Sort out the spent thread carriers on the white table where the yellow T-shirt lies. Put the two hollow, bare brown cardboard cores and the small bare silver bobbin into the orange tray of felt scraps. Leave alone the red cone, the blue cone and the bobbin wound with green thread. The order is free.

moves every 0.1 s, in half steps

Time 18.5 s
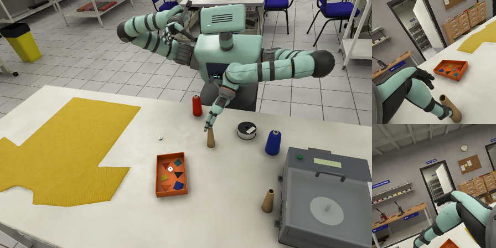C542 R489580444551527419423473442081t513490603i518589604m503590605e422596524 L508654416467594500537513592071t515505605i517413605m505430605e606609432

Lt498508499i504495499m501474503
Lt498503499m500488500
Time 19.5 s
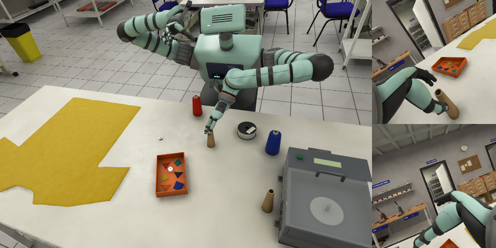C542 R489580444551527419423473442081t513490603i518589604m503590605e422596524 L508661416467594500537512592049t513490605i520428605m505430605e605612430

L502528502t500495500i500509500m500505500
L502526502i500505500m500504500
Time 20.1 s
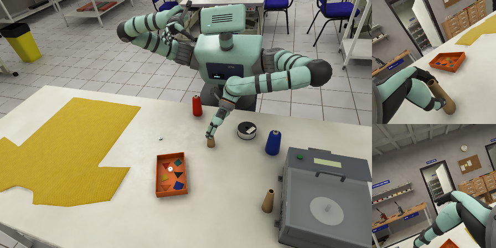C542 R489580444551527419423473442081t513490603i518589604m503590605e422596524 L508668417467594500537512592034t513483604i520436605m505437605e604616429

hold
hold
hold
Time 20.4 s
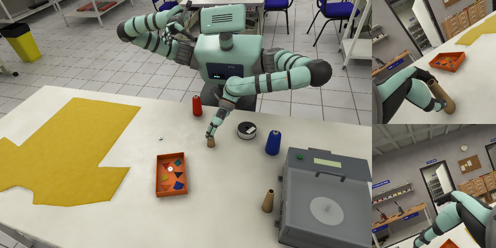C542 R489580444551527419423473442081t513490603i518589604m503590605e422596524 L508668417467594500537513592038t513486605i520435605m505435605e604616429

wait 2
L500496500
L498496500
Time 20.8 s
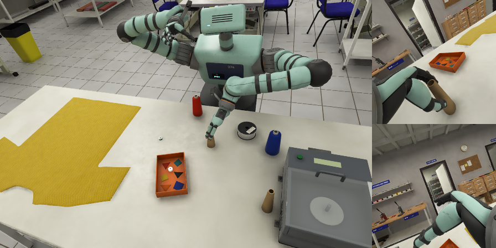C542 R489580444551527419423473442081t513490603i518589604m503590605e422596524 L508668416467594500537512592038t513486605i520435605m505435605e604616429

hold
hold
Lt500498500i500502500m500502500
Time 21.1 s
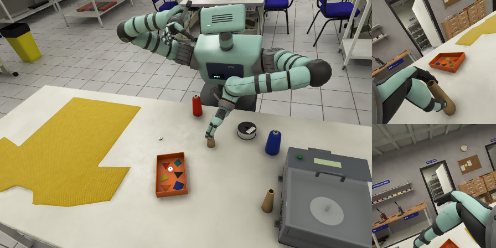C542 R489580444551527419423473442081t513490603i518589604m503590605e422596524 L508668416467594500537513592038t513486605i520435605m505435605e604616428

Lt500493500i500507500m500507500
Lt500489500i500512500m500512500
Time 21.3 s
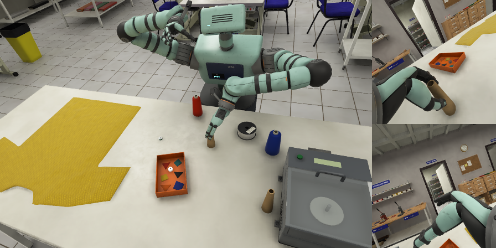C542 R489580444551527419423473442081t513490603i518589604m503590605e422596524 L508668416467594500537513592030t513482605i520439605m505439605e604616428

Lt500496500i500502500m500502500
Li500501500m500501500
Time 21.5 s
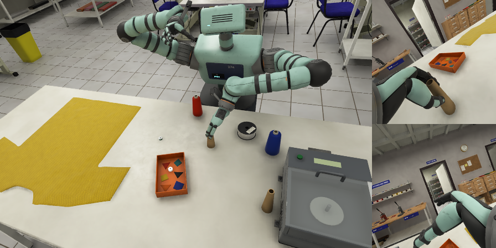C542 R489580444551527419423473442081t513490603i518589604m503590605e422596524 L508668416467594500537513592023t513478605i520443606m505442605e604616428

Lt500497500i500504500m500504500
Lt500497499i500504499m500503499
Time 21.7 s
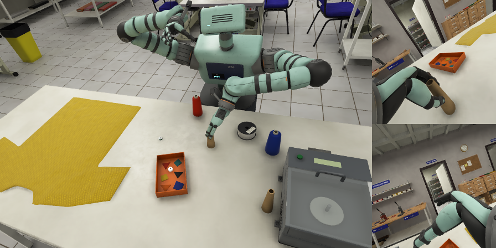C542 R489580444551527419423473442081t513490603i518589604m503590605e422596524 L508668416467594500537513592021t513478605i520445606m505444606e604616428

Lt500499500i500502500m500501500
Lt500497499i500501499m500501499
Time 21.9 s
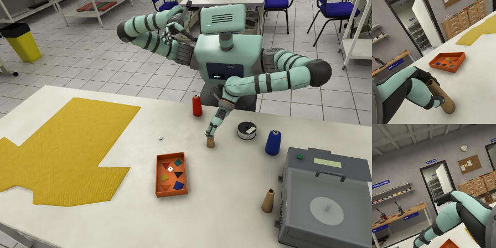C542 R489580444551527419423473442081t513490603i518589604m503590605e422596524 L508668416467594500537513592021t513478605i520445605m505444605e604616428

Lt501493498i500503499m500504499
Lt501489497i499506498m500506498
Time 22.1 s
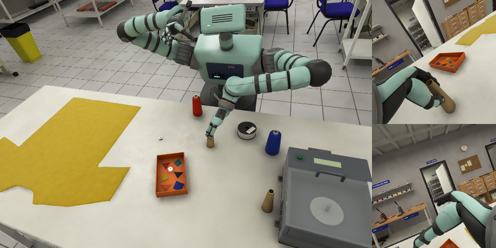C542 R489580444551527419423473442081t513490603i518589604m503590605e422596524 L508668416467594500537513592019t513477604i520446605m505445605e604616428

Lt501489497i499506499
hold
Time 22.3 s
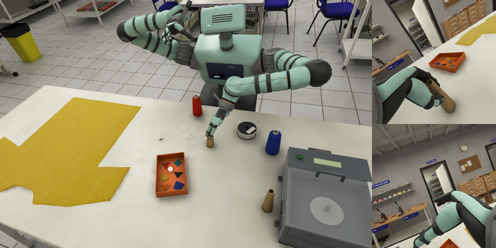C542 R489580444551527419423473442081t513490603i518589604m503590605e422596524 L508668416467594500537513592018t513476604i520446605m505445605e604616428

hold
hold
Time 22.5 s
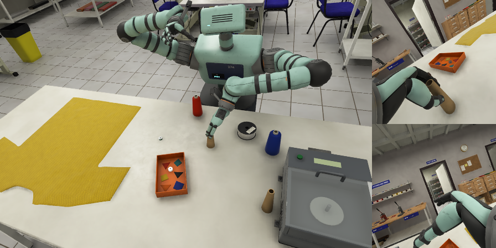C542 R489580444551527419423473442081t513490603i518589604m503590605e422596524 L508668416467594500537513592018t513476604i520447605m505445605e604616428

L502488502
L502476502
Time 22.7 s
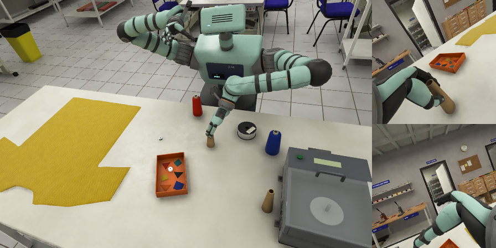C542 R489580444551527419423473442081t513490603i518589604m503590605e422596524 L508667416467594500537512592017t513476604i520447605m505445605e604615429

L498458498
L491446491
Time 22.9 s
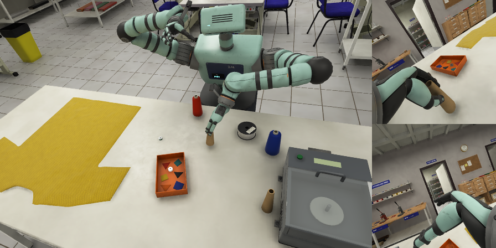C542 R489580444551527419423473442081t513490603i518589604m503590605e422596524 L507662416467594500537512592017t513476604i520447605m505445605e604614429

L473442475
L455448457
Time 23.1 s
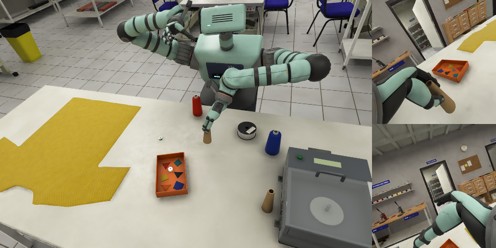C542 R489580444551527419423473442081t513490603i518589604m503590605e422596524 L503656412467594500537512592017t513476604i520447605m505445605e602611430

L442464443
L437478437
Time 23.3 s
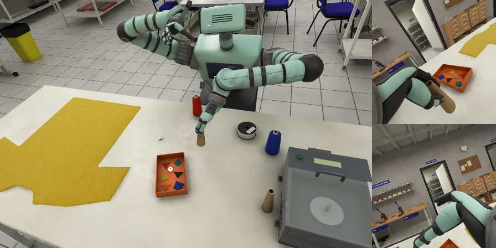C542 R489580444551527419423473442081t513490603i518589604m503590605e422596524 L496653405468595501537512592017t513476604i520447605m505445605e596611429

L435486434
R502496502 L435488434
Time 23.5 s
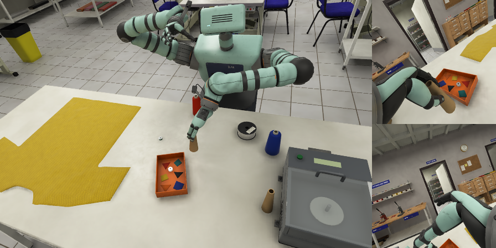C542 R489580444551527419423473442081t513490603i518589604m503590605e422596524 L489651397468595501537511592017t513476604i520447605m505445605e588612429

L435488434
L435490436
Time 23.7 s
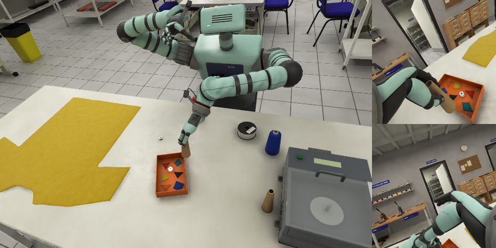C542 R489580444551527419423473442081t513490603i518589604m503590605e422596524 L481650390468595501537511592017t513476604i520447605m505445605e580614429

L442500441
L451512450
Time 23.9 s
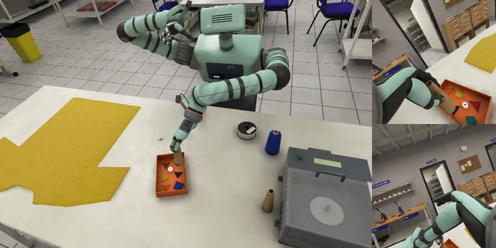C542 R489580444551527419423473442081t513490603i518589604m503590605e422595524 L475651384468595501537511592017t513476604i520447605m505445605e570616430

L471522471
L491524489
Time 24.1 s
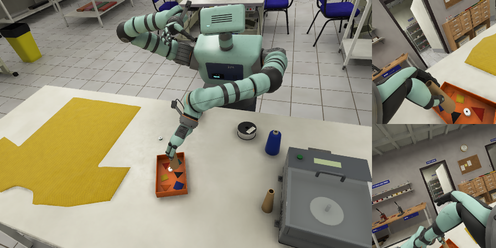C542 R489580444551527419423473442081t513490603i518589604m503590605e422596524 L472654381468595501537512592017t513476604i520447605m505445605e565619431

L502514498
hold
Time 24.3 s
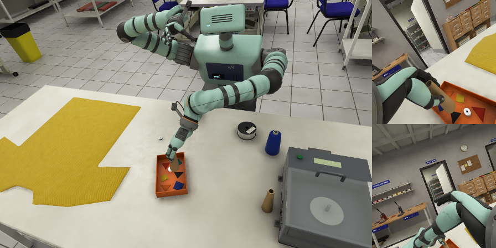C542 R489580444551527419423473442081t513490603i518589604m503590605e422596524 L472655381467594501537512592017t513476604i520447605m505445605e564621431

hold
Lt500491498
hold
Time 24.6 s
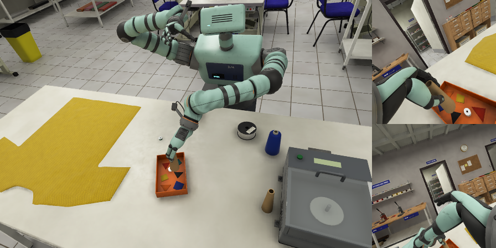C542 R489580444551527419423473442081t513490603i518589604m503590605e422596525 L472655381467594500537512592017t513476604i520447605m505445605e565621431

hold
hold
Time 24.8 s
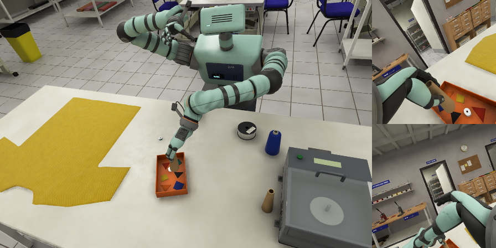C542 R489580444551527419423473442081t513490603i518589604m503590605e422596524 L472655381467594500537512592017t513476604i520447605m505445605e565621431

L506496503
hold
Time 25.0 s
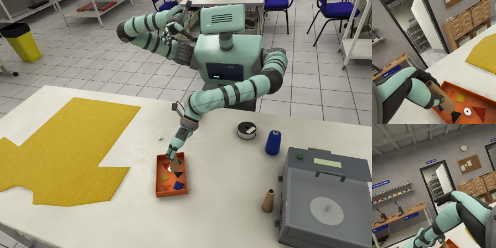C542 R489580444551527419423473442081t513490603i518589604m503590605e422596524 L472655381467594500537513592017t513476604i520447605m505445605e565621431

L504498502
hold
hold
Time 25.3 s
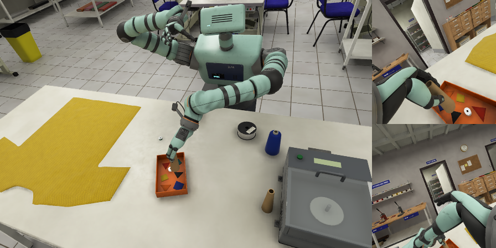C542 R489580444551527419423473442081t513490603i518589604m503590605e422596524 L472655381467594500537512592017t513476604i520447605m505445605e565621431

L502504504500500498500
L501514506501500494500
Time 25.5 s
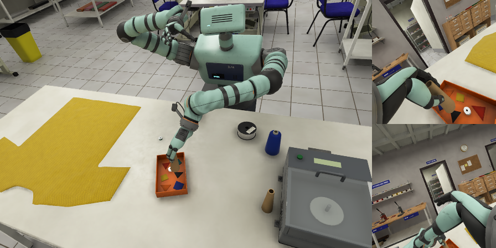C542 R489580444551527419423473442081t513490603i518589604m503590605e422596524 L472656381468595500537512592017t513476604i520447605m505445605e565621431

L501528506501500492500
L501538506501500492500
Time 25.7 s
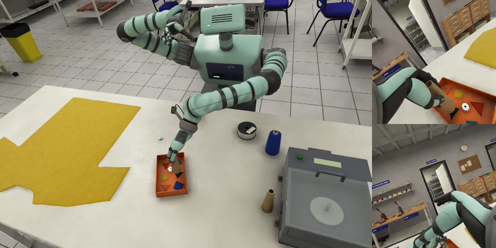C542 R489580444551527419423473442081t513490603i518589604m503590605e422596524 L472660382472596501537510592017t513476604i520447605m505445605e563622431

L504534504
L504524502500500498500
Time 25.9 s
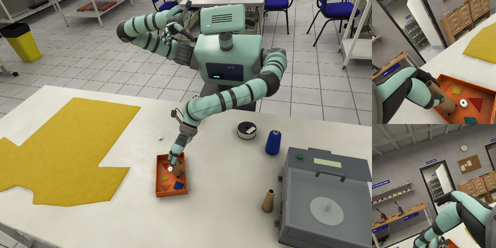C542 R489580444551527419423473442081t513490603i518589604m503590605e422596524 L472664382473596501537509592017t513476604i520447605m505445605e563624431

L504514502
L502508502
